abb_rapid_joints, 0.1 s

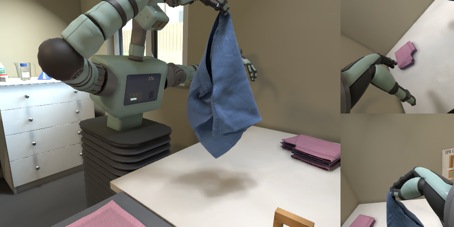R joints 99 62 -28 113 -143 89 -99, 546 -71 495, 34 82 -47, 94 -29 17, 0, tips 14 34 105, 18 42 105, 3 40 107. L joints -12 88 63 125 127 -108 67, 390 403 284, 0 0 -100, -100 0 0, 81, tips 13 10 103, 18 -89 104, 3 -90 105. Torso joints 150. Base. Camera 863 -608 366, -66 71 -23, 73 68 1
T_ROB_R: MoveAbsJ [98.7,62.0,-28.1,112.5,-142.7,88.5,-98.8], vmax, fine, tool0;
T_ROB_R: g_MoveTo 0.0;
T_ROB_R: Set_thumb [14.0,34.5,104.6];
T_ROB_R: Set_index [17.8,41.7,105.2];
T_ROB_R: Set_middle [3.2,39.9,106.8];
T_ROB_L: MoveAbsJ [-12.0,88.3,63.3,125.5,126.6,-108.1,66.6], vmax, fine, tool0;
T_ROB_L: g_MoveTo 80.6;
T_ROB_L: Set_thumb [12.7,10.3,103.3];
T_ROB_L: Set_index [17.8,-89.0,104.3];
T_ROB_L: Set_middle [3.5,-89.5,105.3];
Set_torso [149.9];
Set_base [0.0,0.0,0.0];

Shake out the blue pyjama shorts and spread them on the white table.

T_ROB_R: MoveAbsJ [98.7,62.0,-28.1,112.5,-142.7,88.6,-98.8], vmax, fine, tool0;
T_ROB_R: Set_thumb [17.0,64.4,88.2];
T_ROB_R: Set_index [15.5,22.2,94.5];
T_ROB_R: Set_middle [4.6,27.2,99.1];
Set_base [-0.2,-0.2,0.0];
